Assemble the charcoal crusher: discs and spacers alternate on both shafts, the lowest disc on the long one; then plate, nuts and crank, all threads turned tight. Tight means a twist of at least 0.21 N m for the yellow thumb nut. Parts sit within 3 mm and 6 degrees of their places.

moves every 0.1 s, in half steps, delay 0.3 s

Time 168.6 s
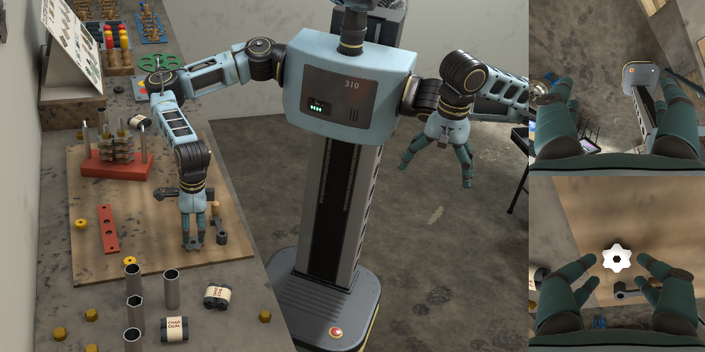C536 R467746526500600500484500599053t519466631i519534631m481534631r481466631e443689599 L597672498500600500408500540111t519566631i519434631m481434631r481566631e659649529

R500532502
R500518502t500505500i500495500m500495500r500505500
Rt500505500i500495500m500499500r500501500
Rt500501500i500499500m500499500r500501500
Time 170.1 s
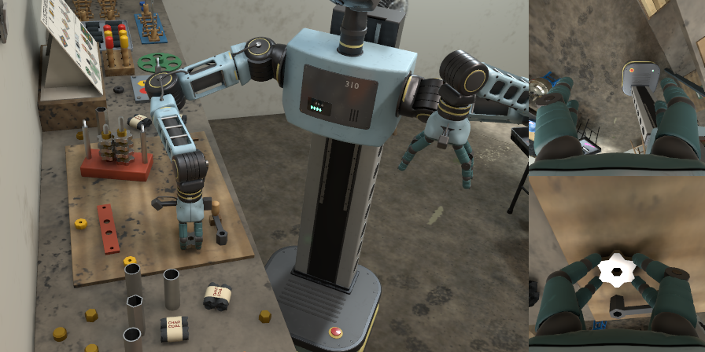C536 R465753529500600500485500599040t519472630i519528631m481529631r481471631e442691602 L597672498500600500408500540111t519566631i519434631m481434631r481566631e659649529

R421436594502508500500
R421438596502508500500
R421438596502508500500
R423438596502506500500
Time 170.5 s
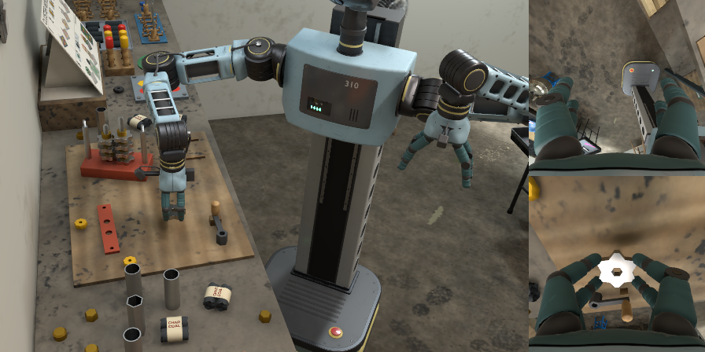C536 R452741543500600499489501599040t519472630i519528631m481529631r481471631e438683618 L597672498500600500408500540111t519566631i519434631m481434631r481566631e659649529

R423436594502506500500
R423438594500506500500
R421438594500508500500
R421438596500508500500
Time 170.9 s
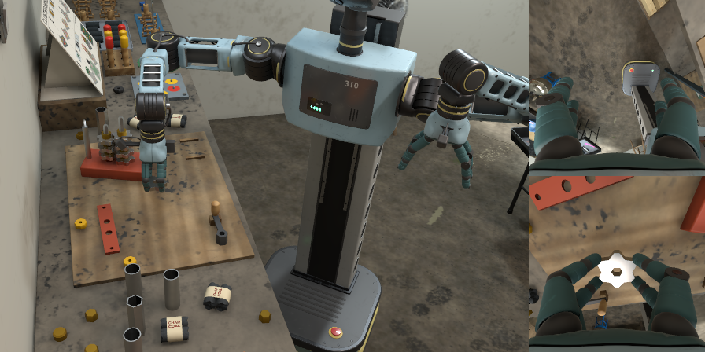C536 R439731558500600500493500600040t519472630i519528631m481529631r481471631e439676635 L597672498500600500408500540111t519566631i519434631m481434631r481566631e659649529

R423436594502508500500
R425438594502508500500
R423440594
R423446594500506502500e520492533
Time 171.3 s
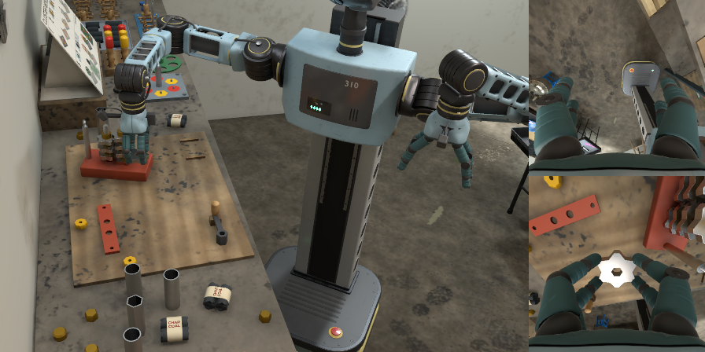C536 R425721574500600499497501600040t519472630i519528631m481529631r481471631e443670649 L597672498500600500408500540111t519566631i519434631m481434631r481566631e659649529

R425456594500506502500
R429470590500508502500
R442484575
R457492554502504500500
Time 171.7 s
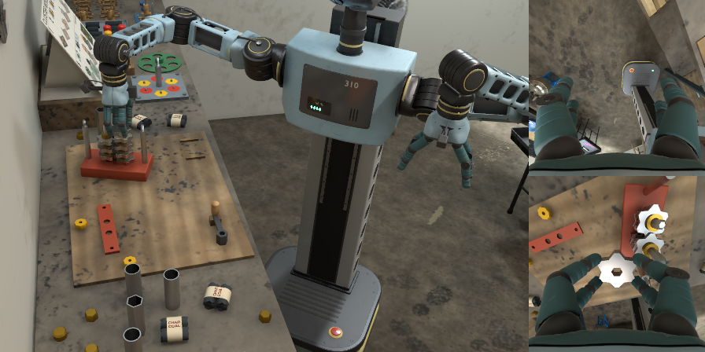C536 R411711590501600500501500600040t519472630i519528631m481529631r481471631e447666657 L597672498500600500408500540111t519566631i519434631m481434631r481566631e659648529

R476496529
hold
hold
R502496502
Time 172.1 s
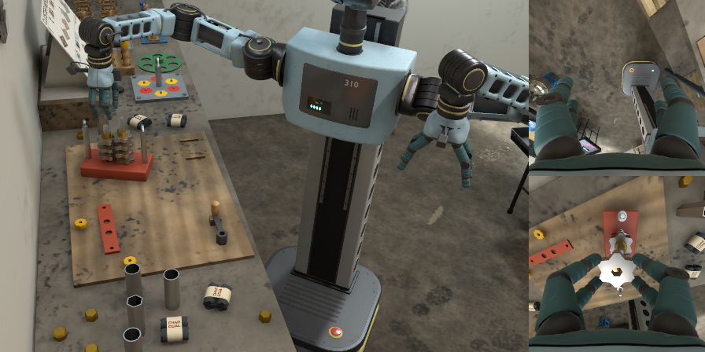C536 R400708603501600499505501600040t519472630i519528631m481529631r481471631e450665660 L597672498500600500408500540111t519566631i519434631m481434631r481566631e659648529

R504496502500500502500
hold
hold
hold
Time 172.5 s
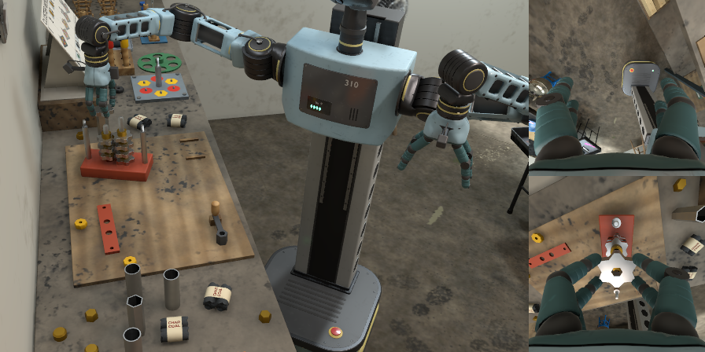C536 R399708604501600500505500600040t519472630i519528631m481529631r481471631e449665660 L597672498500600500408500540111t519566631i519434631m481434631r481566631e659648529

hold
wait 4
R504520500
R504542498
R504552500
